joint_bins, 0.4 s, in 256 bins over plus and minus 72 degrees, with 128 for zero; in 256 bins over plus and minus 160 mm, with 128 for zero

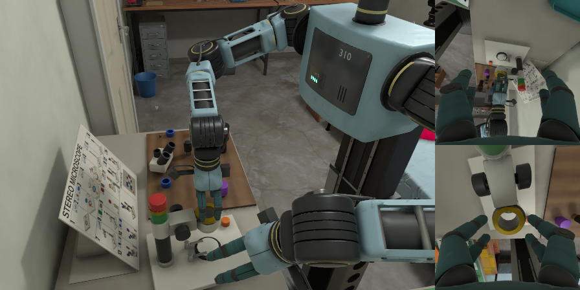R joints 73 12 -91 87 -107 84 -2, 433 21 206, -1 1 -100, -22 -98 0, 63, tips 19 -39 131, 19 40 131, -19 40 131, -19 -39 131. L joints 116 79 -121 107 -57 67 25, 444 275 347, 6 -54 -84, 99 12 0, 112, tips 19 66 131, 19 -66 131, -19 -66 131, -19 66 131. Torso joints 857. Base. Camera 623 567 811, -29 -75 -59, -93 36 1

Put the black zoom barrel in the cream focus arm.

133 147 135 147 134 136 143 134 128 128 128 128 128 128 128 128 128 128 128 128 128 128 128 128 128 128 128 255 128 128 128 128 128 128 128 128 128 128 128 128 128 128 128 128
